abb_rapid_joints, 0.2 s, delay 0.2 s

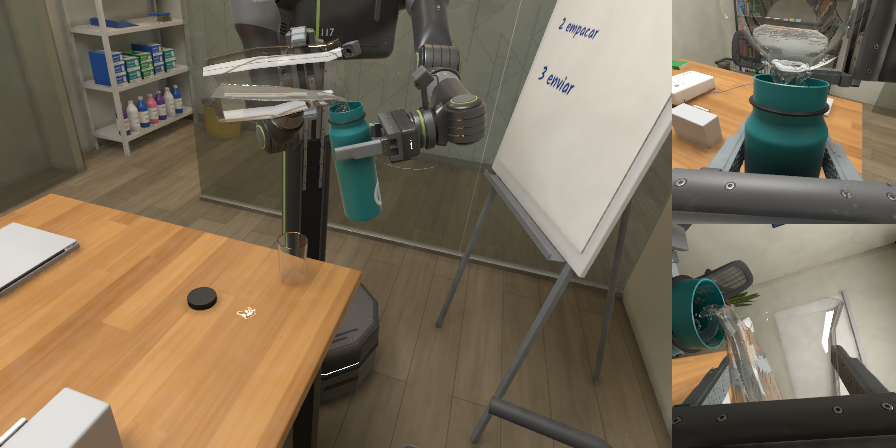R joints 10 -5 135 148 56 -65, 545 -293 507, 92 -39 0, -7 -17 98, 99. L joints 63 -16 29 76 -85 90, 562 -232 401, -37 -90 -24, -92 38 -1, 67. Torso joints 872. Camera 1181 -563 665, -76 41 -51, 44 90 6
T_ROB_R: MoveAbsJ [10.2,-5.2,134.5,147.7,56.4,-65.5], vmax, fine, tool0;
T_ROB_R: g_MoveTo 98.6;
T_ROB_L: MoveAbsJ [63.3,-16.3,29.4,75.6,-85.1,89.6], vmax, fine, tool0;
T_ROB_L: g_MoveTo 66.6;
Set_torso [871.8];

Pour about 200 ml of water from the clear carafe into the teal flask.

T_ROB_R: MoveAbsJ [10.4,-5.6,134.7,147.5,56.3,-67.6], vmax, fine, tool0;
T_ROB_R: g_MoveTo 88.7;
T_ROB_L: MoveAbsJ [63.1,-16.3,30.1,75.3,-85.3,90.0], vmax, fine, tool0;
T_ROB_L: g_MoveTo 56.7;
